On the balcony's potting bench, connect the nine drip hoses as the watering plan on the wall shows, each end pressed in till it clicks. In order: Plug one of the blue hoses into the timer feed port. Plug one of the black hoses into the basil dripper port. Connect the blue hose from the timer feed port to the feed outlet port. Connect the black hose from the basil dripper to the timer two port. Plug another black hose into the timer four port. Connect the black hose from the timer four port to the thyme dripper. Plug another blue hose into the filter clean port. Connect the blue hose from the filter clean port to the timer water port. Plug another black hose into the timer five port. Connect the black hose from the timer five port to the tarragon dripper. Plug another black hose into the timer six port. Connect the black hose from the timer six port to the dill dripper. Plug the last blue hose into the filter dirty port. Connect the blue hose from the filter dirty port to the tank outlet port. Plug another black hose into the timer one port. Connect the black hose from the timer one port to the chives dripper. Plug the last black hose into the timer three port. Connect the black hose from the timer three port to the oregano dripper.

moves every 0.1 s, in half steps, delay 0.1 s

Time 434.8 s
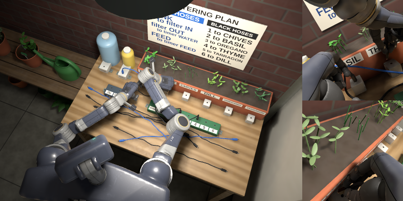C564 R518850443498597524600503496000t515540624i524553626m506551625r490541561l478540555e529811364 L480847429540587528466542416027t516482607i516425608m507456574r491460566l479461559e381840363

R499500496496500497500
R499504494495500495500
R499504492493500495500
R500504490493500495500
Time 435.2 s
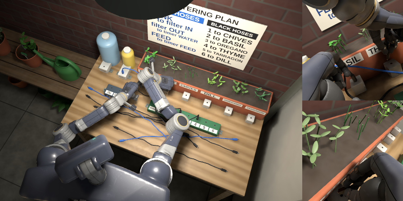C564 R518851443501598521600500496000t515540624i524553626m506551625r490541561l478540555e527810365 L480847429540587528466542416027t516482607i516425608m507456574r491460566l479461559e381840363

R499504492493500495500
R499504492493500495500
hold
hold
